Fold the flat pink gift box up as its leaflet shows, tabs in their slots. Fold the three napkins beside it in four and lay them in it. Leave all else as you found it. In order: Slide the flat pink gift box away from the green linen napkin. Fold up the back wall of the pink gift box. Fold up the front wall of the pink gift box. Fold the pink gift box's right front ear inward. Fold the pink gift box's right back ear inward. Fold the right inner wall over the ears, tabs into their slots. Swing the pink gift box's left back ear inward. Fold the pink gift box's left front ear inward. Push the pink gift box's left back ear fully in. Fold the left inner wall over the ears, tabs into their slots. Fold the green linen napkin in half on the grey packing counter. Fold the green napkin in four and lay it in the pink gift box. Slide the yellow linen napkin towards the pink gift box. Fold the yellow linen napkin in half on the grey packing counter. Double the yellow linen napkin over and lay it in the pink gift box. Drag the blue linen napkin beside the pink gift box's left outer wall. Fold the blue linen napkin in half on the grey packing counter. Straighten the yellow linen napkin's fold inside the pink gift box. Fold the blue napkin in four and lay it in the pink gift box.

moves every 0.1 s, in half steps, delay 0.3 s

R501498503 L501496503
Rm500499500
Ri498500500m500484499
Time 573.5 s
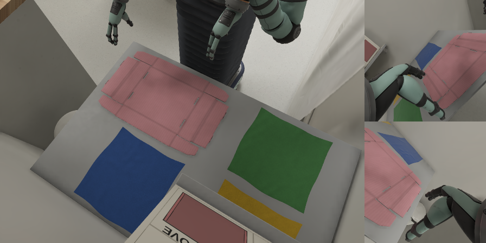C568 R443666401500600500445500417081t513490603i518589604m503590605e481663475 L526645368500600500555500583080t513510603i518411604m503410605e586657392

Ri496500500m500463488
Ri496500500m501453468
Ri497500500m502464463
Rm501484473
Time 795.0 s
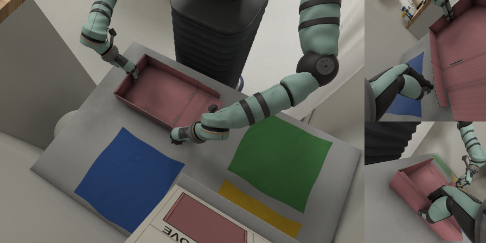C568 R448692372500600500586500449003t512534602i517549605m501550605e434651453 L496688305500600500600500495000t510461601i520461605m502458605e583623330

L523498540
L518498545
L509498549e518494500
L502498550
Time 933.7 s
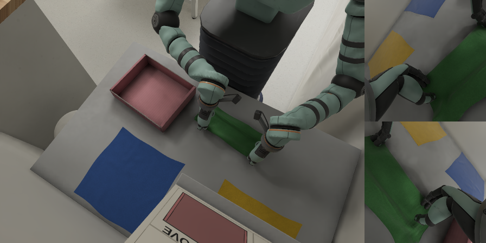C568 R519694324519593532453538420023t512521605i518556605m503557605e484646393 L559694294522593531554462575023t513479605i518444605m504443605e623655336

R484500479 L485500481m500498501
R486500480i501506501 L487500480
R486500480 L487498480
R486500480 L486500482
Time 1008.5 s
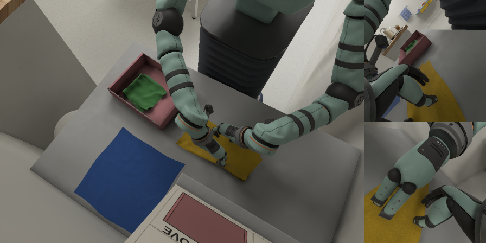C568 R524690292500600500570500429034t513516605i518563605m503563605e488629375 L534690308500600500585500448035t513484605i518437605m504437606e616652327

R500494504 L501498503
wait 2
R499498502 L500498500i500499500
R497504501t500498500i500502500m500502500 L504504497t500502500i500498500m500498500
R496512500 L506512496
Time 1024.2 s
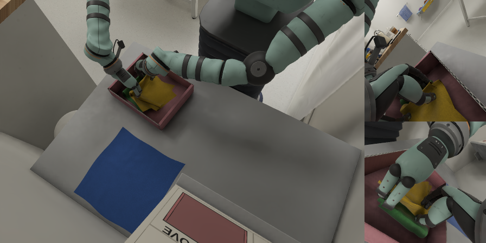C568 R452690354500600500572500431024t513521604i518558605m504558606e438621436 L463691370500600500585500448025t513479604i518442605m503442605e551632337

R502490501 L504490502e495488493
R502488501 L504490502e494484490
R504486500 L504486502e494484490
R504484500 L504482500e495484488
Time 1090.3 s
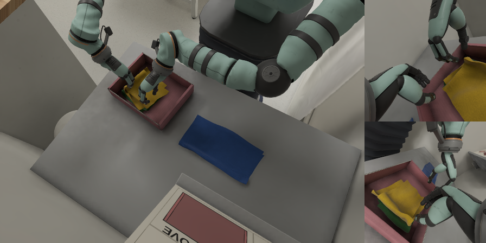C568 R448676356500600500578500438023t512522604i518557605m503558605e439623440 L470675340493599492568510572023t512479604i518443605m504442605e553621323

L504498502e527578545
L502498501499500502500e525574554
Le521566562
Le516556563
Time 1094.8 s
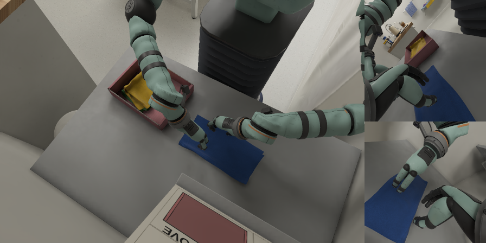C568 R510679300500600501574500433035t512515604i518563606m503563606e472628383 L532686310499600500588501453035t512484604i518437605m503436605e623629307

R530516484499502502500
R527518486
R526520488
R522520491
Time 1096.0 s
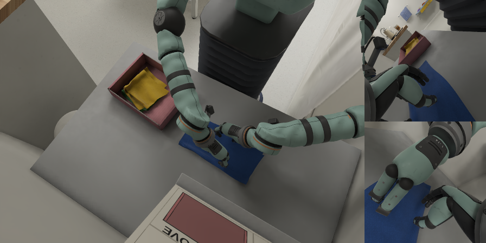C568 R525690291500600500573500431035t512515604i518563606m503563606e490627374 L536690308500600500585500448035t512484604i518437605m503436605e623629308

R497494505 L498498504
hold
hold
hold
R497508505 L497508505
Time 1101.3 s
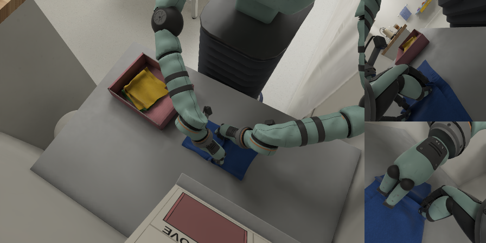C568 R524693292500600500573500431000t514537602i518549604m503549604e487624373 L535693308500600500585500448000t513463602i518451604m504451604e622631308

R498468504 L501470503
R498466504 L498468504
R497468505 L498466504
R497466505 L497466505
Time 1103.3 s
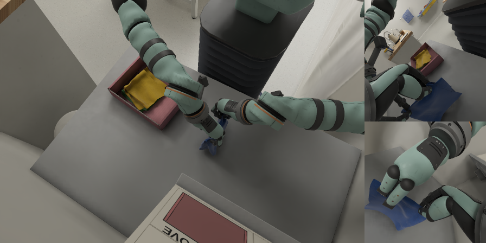C568 R518661300500600500573500431000t514537602i518549604m503549604e464609377 L529662316500600500585500448000t513463602i518451604m504451604e620616300

R489486519 L489486519
R487488518 L489488517
R490490515 L490490515
R495492511 L495492511
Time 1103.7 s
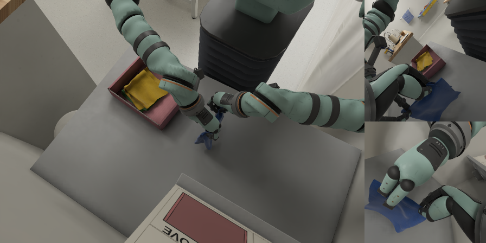C568 R515658304500600500573500431000t514537602i518549604m503549604e459607380 L526659320500600500585500448000t513463602i518451604m504451604e617615299

hold
hold
hold
hold
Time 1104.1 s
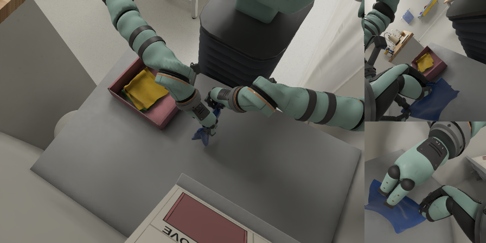C568 R514657306500600500573500431000t514537602i518549604m503549604e457607382 L525657322500600500585500448000t513463602i518451604m504451604e615615299

L498498504
hold
hold
hold
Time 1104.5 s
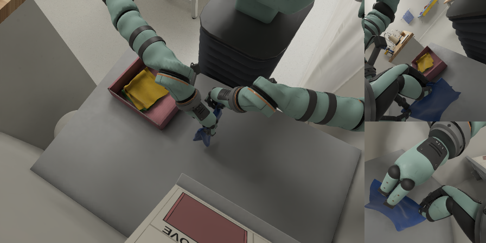C568 R514657306500600500573500431000t514537602i518549604m503549604e457607382 L525658322500600500585500448000t513463602i518451604m504451604e615615299

hold
hold
hold
hold
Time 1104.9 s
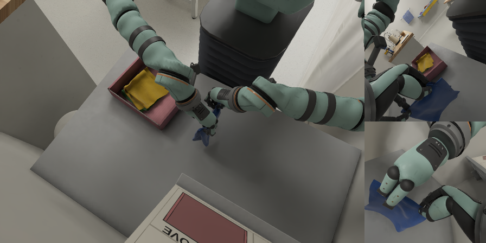C568 R514657306500600500573500431000t514537602i518549604m503549604e457607382 L525658322500600500585500448000t513463602i518451604m504451604e615615299

hold
hold
hold
hold
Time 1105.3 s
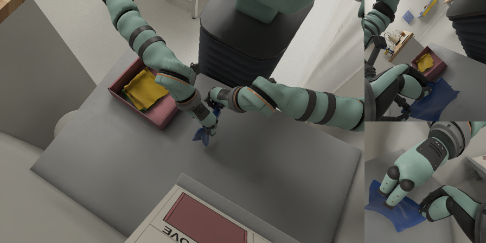C568 R514657306500600500573500431000t514537602i518549604m503549604e457607382 L525658322500600500585500448000t513463602i518451604m504451604e615615299

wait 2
R491492509 L494490508
R482486514500502500500 L484484514500502500500
R478482518 L478482518
R477482520 L477482520500504500500
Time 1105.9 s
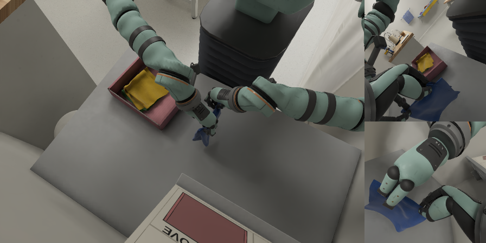C568 R514657306500600500573500431000t514537602i518549604m503549604e457607382 L525657322500600500585500448000t513463602i518451604m504451604e615615299

R476482522500502500500 L476482522
R473482523 L474482521499502502500
R472484522500502500500 L472482524499504502500
R471486523 L472484526e462504501
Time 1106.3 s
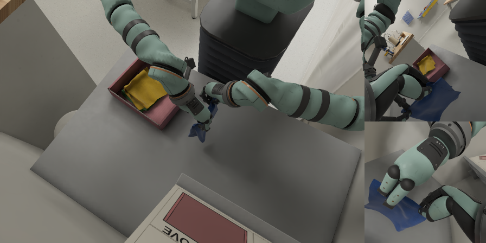C568 R509654309500600500572500430000t514537602i518549604m503549604e452604386 L520654325500600500584500446000t513463602i518451604m504451604e609613298

R469486527500502500500 L470488525500502500500e458506504
R466488528 L467490526500502500500
R464490529 L465490530
R464492529 L463492531
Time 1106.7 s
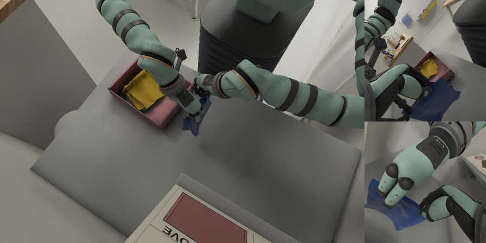C568 R503651314500600500571500429000t514537602i518548604m503549604e447603392 L513651330500600500583500444000t513463602i518451604m504451604e600614298

R461494530 L463492531
R460494532 L463494531
R459494533 L462494532
R459496533 L459494533
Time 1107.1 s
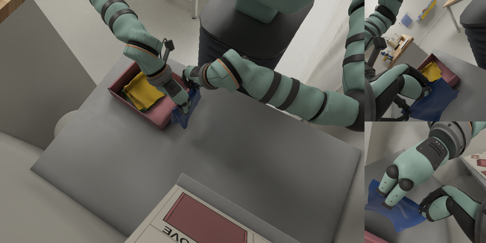C568 R494649320500600500570500429000t514537602i518549604m503549604e441602400 L505650336500600500582500443000t513463602i518451604m504451604e590613299

R459496533 L459496533
R457496533 L461498534
R459498533 L461498534
R459498533 L459496533
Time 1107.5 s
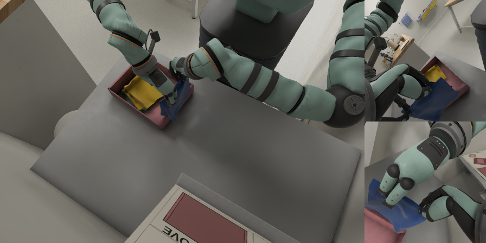C568 R485649327500600500570500429000t514537602i518549604m503549604e437601410 L496649343500600500582500443000t513463602i518451604m504451604e580613301

R459498533 L459496533
R459498533 L461498534
R460498532 L462498532
R460498532 L462498532
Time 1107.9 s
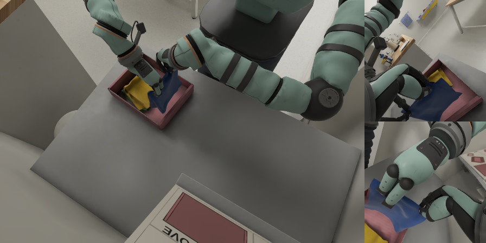C568 R475649334500600499570500429000t514537602i518549604m503549604e434600419 L486649350500600500582500443000t513463602i518451604m504451604e569613306

R462498532 L463498531
R463498531 L463498531
R464498529 L464498529
R464500529 L465498530
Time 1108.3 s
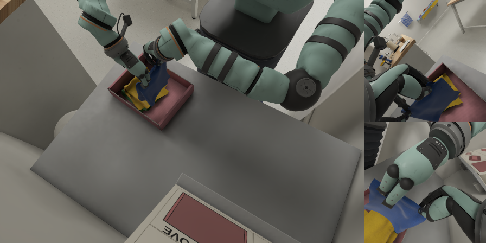C568 R465649341500600500570500429000t514537602i518549604m503549604e432599428 L477650357500600500582500443000t513463602i518451604m504451604e559612312

R466500528 L468500529
R467502526 L468502529
R468502524 L469502527
R471504523 L472502524
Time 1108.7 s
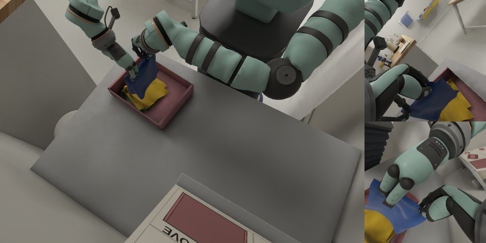C568 R457650348500600500570500429000t514537602i518549604m503548604e432598435 L468650364500600500582500443000t513463602i518451604m504451604e551611319

R473504523 L476504522
R477506520 L479506521
R480510517 L480510517e480488523
R484514514 L484514514e480480519
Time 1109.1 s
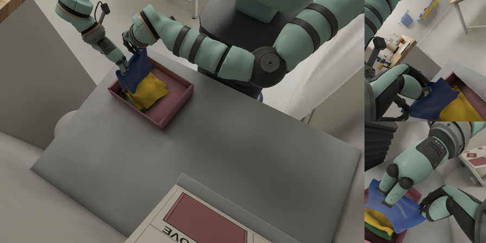C568 R449651353500600500570500429000t514537602i518548604m503548604e432598441 L461651369500600500582500443000t513463602i518451604m504451604e545611326

R485516513 L487516514e481486520
R488516510 L490516511e486496520
R495510506 L496508507
hold
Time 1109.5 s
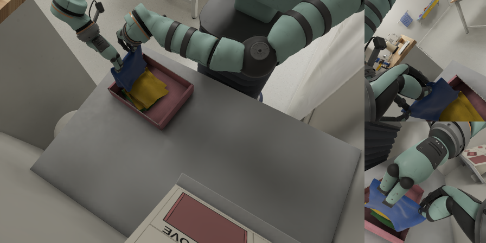C568 R444654357500600500570500429000t514537602i518548604m503548604e432599443 L456655373500600500582500443000t513463602i518451604m504451604e541608331

hold
hold
hold
hold
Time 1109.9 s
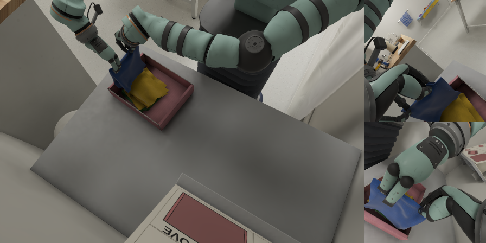C568 R443657358500600500570500429000t514537602i518548604m503548604e432599444 L454657374500600500582500443000t513463602i518451604m504451604e540608332

hold
hold
hold
hold
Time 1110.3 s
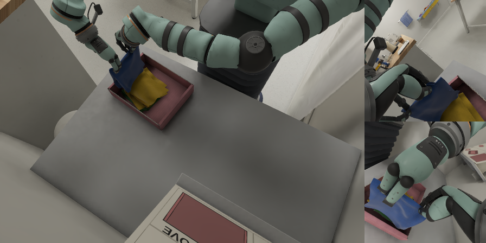C568 R443657358500600500570500429000t514537602i518548604m503548604e432599444 L454657374500600500582500443000t513463602i518451604m504451604e540608332

R504502500 L504502500
R505510498 L504510500e496498503
R505512498 L505512498e498494499
R508510497 L509510495e497494496
R512508495 L512508495e502496492
R515506492 L515506492e505496489
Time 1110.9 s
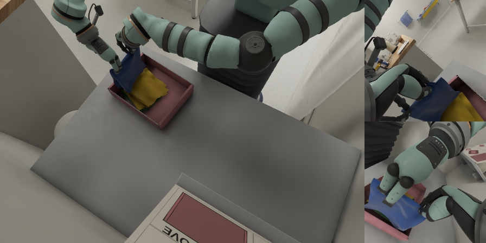C568 R443659358500600500570500429000t514537602i518548604m503548604e432601443 L455659374500600500582500443000t513463602i518451604m504451604e540607332

R519504489 L519504489
R522502486 L522502486
R523502485 L524504487
R523502485 L525502486
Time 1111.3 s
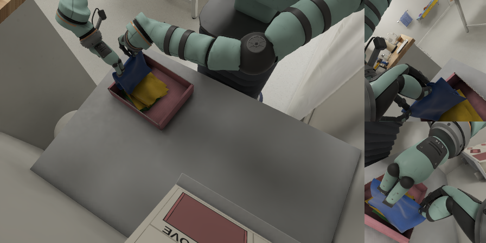C568 R445661356500600500570500429000t514537602i518548604m503548604e432602442 L457661372500600500582500443000t513463602i518451604m504451604e542606328

R523500485 L525500486
R523498485 L525500486
R525498486 L525500486
R526500484 L525500486
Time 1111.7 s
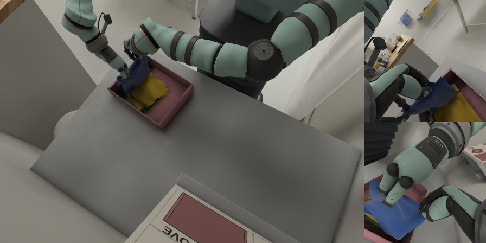C568 R450662353500600500570500429000t514537602i518548604m503548604e433604438 L461662369500600500582500443000t513463602i518451604m504451604e546607323

R524502483 L523500485
R523502485e501502480 L524502483
R523504485 L525504486
R525506486 L525506486
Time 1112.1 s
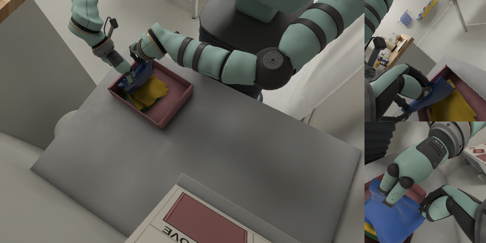C568 R455663349500600500570500429000t514537602i518548604m503548604e433605435 L466663365500600500582500443000t513463602i518451604m504451604e550608319

R522508486 L522510486
R520510487 L521512488
R520512487 L520512487
R519510489 L519510489
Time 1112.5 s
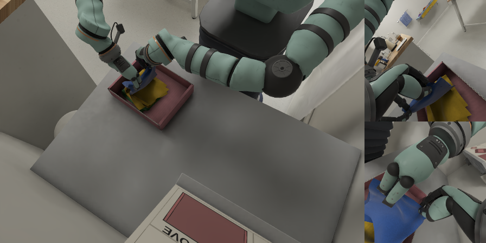C568 R459665346500600500570500429000t514537602i518548604m503548604e433606431 L471665362500600500582500443000t513463602i518451604m504451604e554609315

R518510491 L518510491
R518512491 L516512490
R515512492 L515512492
R513512491 L514512494
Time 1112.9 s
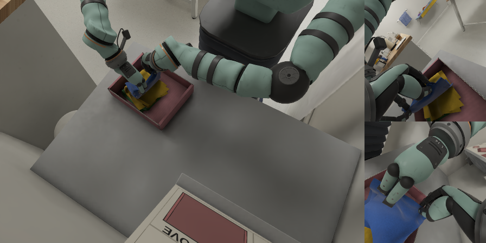C568 R463668343500600500570500429000t514537602i518548604m503548604e434609428 L474668359500600500582500443000t513463602i518451604m504451604e558611313

R512512493 L512512493
R512510495 L512512495
R511510496 L512510495
R509508495 L509508495
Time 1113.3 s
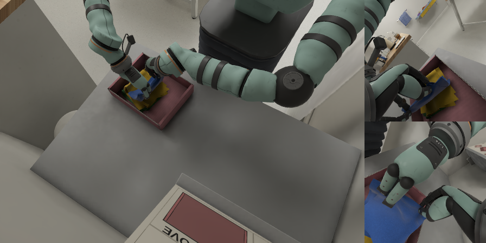C568 R466671341500600500570500429000t514537602i518548604m503548604e435612425 L477671357500600500582500443000t513463602i518451604m504451604e561613312

L507504499
hold
R502498501
hold
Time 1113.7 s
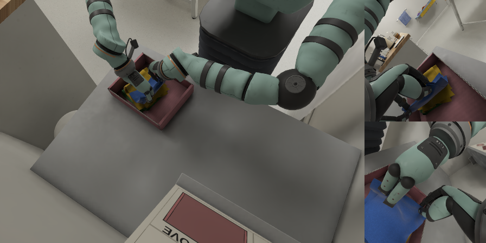C568 R467674340500600500570500429000t514537602i518548604m503548604e436613424 L479674356500600500582500443000t513463602i518451604m504451604e562615311

hold
hold
R505496498 L504496500
hold
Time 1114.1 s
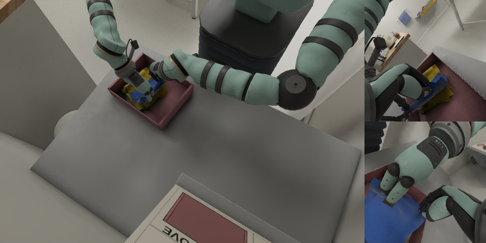C568 R467674340500600500570500429000t514537602i518548604m503548604e436613424 L479674356500600500582500443000t513463602i518451604m504451604e562615311

L504496500
hold
hold
R506502496 L505502498498500499500
R510506494 L509506495
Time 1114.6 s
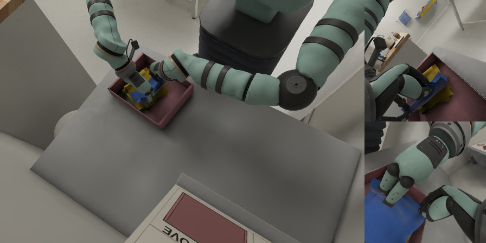C568 R467674340500600500570500429000t514537602i518548604m503548604e436613424 L479674355500600500582500443000t513463602i518451604m504451604e562615311

R512506495498500499500 L512508495
R512508495 L513508495499500497500
R512510493 L514510494
R512512493498502499500 L512510493499500497500
R512514493499502497500 L512512493499500497500
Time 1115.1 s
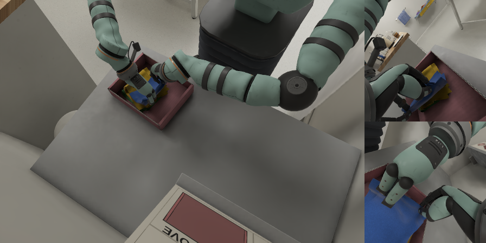C568 R469676339501600499570499429000t514537602i518548604m503548604e437615423 L481676354501600499582499443000t513463602i518451604m504451604e563615311

R512514493499500497500 L514514494497500496500
R514514494 L514516494497500496500
R514516494496500498500 L512516495497500496500
R512516493 L512516495495500496500
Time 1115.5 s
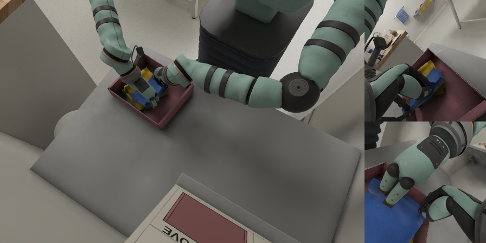C568 R471680337502600499570498429000t514537602i518548604m503548604e439618421 L483679353503600498582496443000t513463602i518451604m504451604e565616310

R512516495496500498500 L512516495495500496500
R512516495 L512516495497500496500
R510514494496500498500 L512514495497500496500
R509512495 L509514495495500496500
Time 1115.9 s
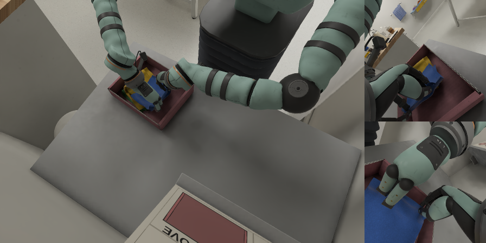C568 R474684335503600497570495429000t514537602i518548604m503548604e441622420 L485684351507600495582492444000t513463602i518451604m504451604e565618311

R508512497498500499500 L508514497495500496500
R505512498498500499500 L507510499497500496500
R505508498498500499500 L504508500499500497500
hold
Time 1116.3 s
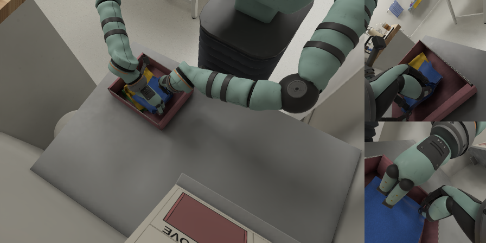C568 R476687334505600495570493429000t514537602i518549604m503548604e443625419 L487688350510599493582488444000t513463602i518451604m504451604e565619312

R503500499
R502498501
hold
Lt502488495
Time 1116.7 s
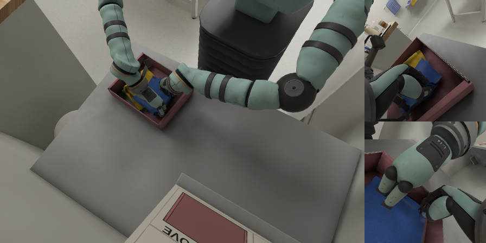C568 R476689333506600494570492429000t514537602i518549604m503548604e443626419 L487690349512599492582486444000t513463602i518451604m504451604e564619312

Rt500507497i499493498m500497499 Lt501493497i500507498m500503499
Rt499497501i500499500m500501500 L502498501t500503501i500501500m500499501
R499496502t499489502i500504501m500505501 L501498503t500510502i500496501m500496501
Rt499489502m500504501 L501496503t500511502
R501494503t499489502i500507501m500506501 L501492503t500511502i500493501m500495501
R501492503t500495500i500503500m500502500 L501492503t500505500i500498500m500498500
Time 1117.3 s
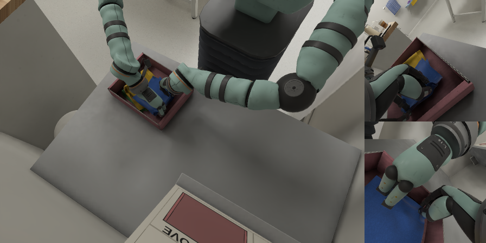C568 R476690333506600494570492429000t514536603i518548605m503549604e443626419 L487690349511599492582486444001t513465603i518452605m504451605e564619312

R502490501t500495500i500504500m500504500 L502490501t500504500i500496500m500496500
R502488501t500498500i500501500m500501500 L502488501t500501500i500499500m500499500
R502484501t500497500i500503500m500503500 L503484499t500503500i500497500m500497500
R504480502 L503482499i500498500
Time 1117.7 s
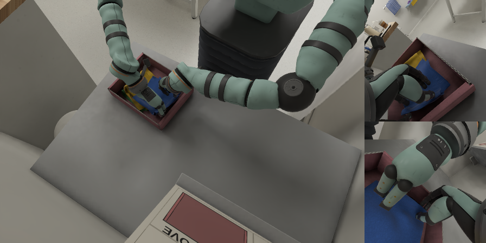C568 R475689334506600494570492429017t513525604i518554605m503554605e443625420 L487689350512599492582486444017t513476604i518446605m504446605e564619312

R504476500 L502478501i500498500
R503472499t500498500i500502500m500502500 L504472502t500502500i500498500m500498500
R502466501 L503466499
R501464503t500498500i500502500m500502500 L502464501t500502500i500498500
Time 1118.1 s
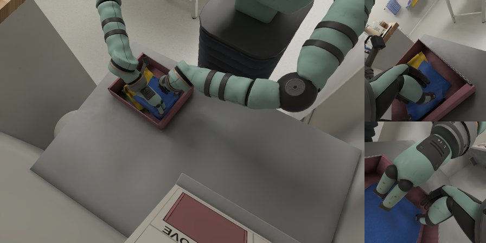C568 R475686334506600494570492429023t513522604i518557605m503557605e442623420 L487686350511599492582486444022t513478604i518443605m504443605e564617311

R499464502 L505470503i500499500
R493466501502502501500t500498500i500502500m500502500 L506478501499498502500i500499500m500499500
R489468504502504501500 L507480499501498503500
R487466505502504501500t500497500i500502500m500502500 L509480500504498502500t500502500i500499500m500498500
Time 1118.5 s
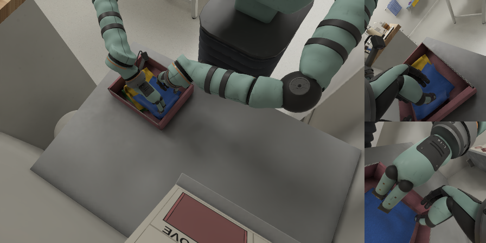C568 R475679334505600494570492429027t512520604i518559605m503559605e439619420 L487679350511599492582486444026t512480604i518441605m504441605e564613309

R485468508504504502500 L509478500503496504500i500499500
R483470512504504502500t500497500i500502500m500503500 L511478501i500498500m500498500e508484488
R478474514501504503500t500497500i500503500 L513478500501496503500
R475476519501506503500m500503500e489474517 L513476497503496504500t500502500i500497500m500498500
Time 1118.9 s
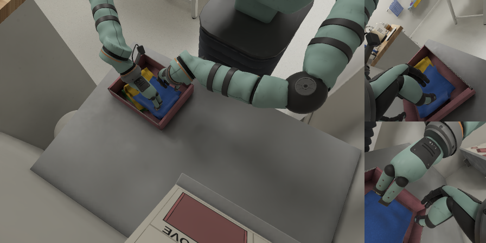C568 R472672335505600495568493427031t512518604i518561605m503561605e437615422 L488675350510599494583488445028t512481604i518440605m504440605e566611307

R471478523504506502500t500497500i500503500m500503500 L514476498503496504500i500498500
R466480528504506502500 L517476497503494504500t500503500i500498500m500498500
R463482531502508501500t500496500i500504500m500504500 L518478495503492504500t500504500i500497500m500497500
R460482532502508501500t501498500i500502500m500502500 L519478494503490504500t501503500i500498500
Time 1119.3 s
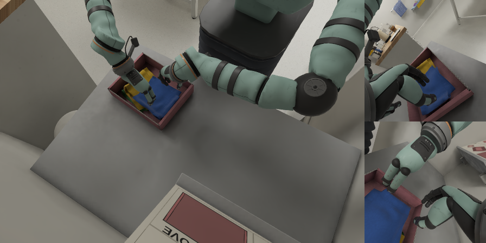C568 R466667338503600497565496424037t512515604i518564605m503564605e435609426 L490671349507600495585491448032t512483604i518438605m504438605e569607304

R458482535503508504500t501495500i500505500m500505500 L523478494503490504500t501505500i500495500m500495500
R457484537503508504500t500498500i500502500m500502500 L525478490502490505500t500502500i500498500m500498500
R458486535502508501500t500494500i500506500m500505500 L525478490502490505500t500506500i500495500m500495500
R461486534502508501500t500498500i500502500m500502500 L527480491503488504500t500502500i500498500m500498500
